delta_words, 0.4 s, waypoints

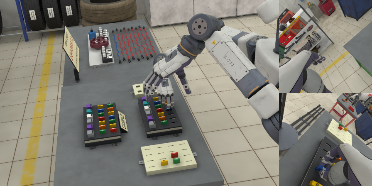R 65 1002 1640, 1 100 -1, 11 -1 -99, 4, tips 15 36 124, 24 55 126, 6 56 125, -10 43 56, -22 41 51. L 38 557 985, 0 100 0, 100 0 3, 96, tips 15 12 123, 21 -106 124, 4 -106 125, -13 -107 122, -28 -104 102. Base. Camera 1922, -4 49 87, 100 8 0

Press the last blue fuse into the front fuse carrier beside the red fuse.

R down 5 close 4t501513496i499492497m500494497r500500500l501500500 L right 0 B500500500
